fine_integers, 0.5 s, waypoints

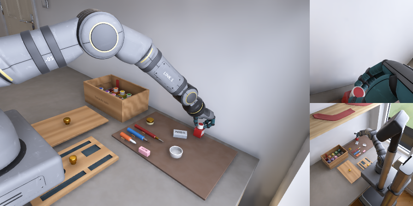R 671 -193 64, 30 28 -91, 67 -75 -1, 18, tips 13 23 104, 18 54 105, 3 55 105. Base. Camera 47 -443 472, 70 55 -46, 65 -75 9
67125,-19285,6384,-27380,-10425,-5812,1827,1295,2336,10427,1799,5357,10493,330,5490,10531,0,0,0

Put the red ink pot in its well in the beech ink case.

66971,-18292,13252,-27382,-10426,-5812,327,1364,3341,10151,1732,4730,10347,341,5120,10386,-66,-38,1
